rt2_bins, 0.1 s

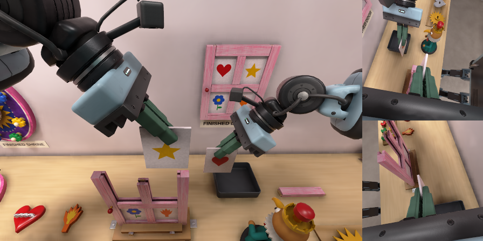R 460 -101 1042, 0 61 -80, 100 0 0, 3. L 373 18 1184, 1 -59 -81, -100 -1 0, 3. Base. Camera 187 -1 1354, 79 -1 -61, -1 -100 0

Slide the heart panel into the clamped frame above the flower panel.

0 128 128 128 128 128 128 254 128 131 121 128 128 128 255 128 128 128
